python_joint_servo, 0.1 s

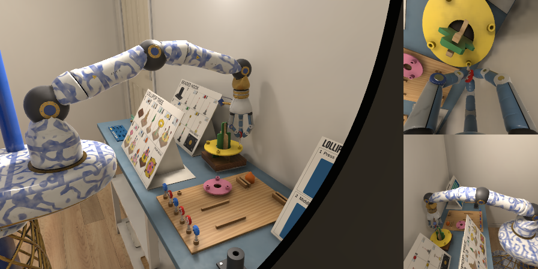R joints -6 64 -23 46 22 70 -7, 709 -25 944, 6 0 -100, 100 -7 6, 13, tips 0 -15 146, 12 7 146, -12 6 146. Torso joints 573. Base. Camera 90 -862 1345, 44 82 -37, 88 -47 0
arm.servo_j([-0.109, 1.110, -0.401, 0.799, 0.391, 1.223, -0.120])
arm.gripper.move(0.013)
arm.move_thumb(0.000, -0.015, 0.146)
arm.move_index(0.012, 0.007, 0.146)
arm.move_middle(-0.012, 0.006, 0.146)
torso.move(0.573)
base.move(0.000, 0.000, 0.000)

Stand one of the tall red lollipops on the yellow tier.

arm.servo_j([-0.091, 1.104, -0.379, 0.815, 0.410, 1.203, -0.149])
arm.gripper.move(0.000)
arm.move_thumb(0.000, -0.011, 0.145)
arm.move_index(0.010, 0.004, 0.145)
arm.move_middle(-0.009, 0.003, 0.144)
